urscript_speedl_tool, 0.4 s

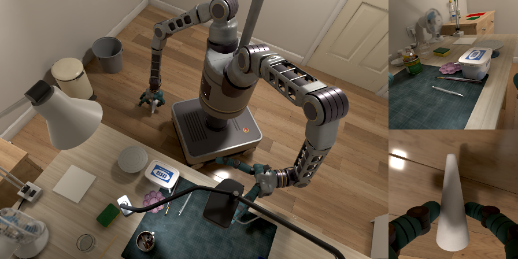R -209 1930 1369, -7 100 7, -99 -8 12, 38, tips 0 -36 231, 37 124 232, 0 30 234, -37 130 230. L 229 1109 369, -99 10 -7, -5 17 98, 202, tips 0 119 232, 37 -164 206, 0 -117 234, -37 -164 206. Camera 2017, 7 86 50, 100 -8 0

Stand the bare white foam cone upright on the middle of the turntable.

speedl(in_tool([0.002, 0.004, -0.012, 0.00, 0.00, 0.00]), a=5) # right
rq_move(226) # right
set_thumb([0.000, 0.000, 0.000]) # right
set_index([0.000, 0.000, 0.000]) # right
set_middle([0.000, 0.000, 0.000]) # right
set_ring([0.000, -0.011, 0.005]) # right
speedl(in_tool([0.000, 0.000, 0.000, 0.00, 0.00, 0.00]), a=5) # left
rq_move(0) # left
set_thumb([0.000, 0.000, 0.000]) # left
set_index([0.000, 0.000, 0.000]) # left
set_middle([0.000, 0.000, 0.000]) # left
set_ring([0.000, 0.000, 0.000]) # left
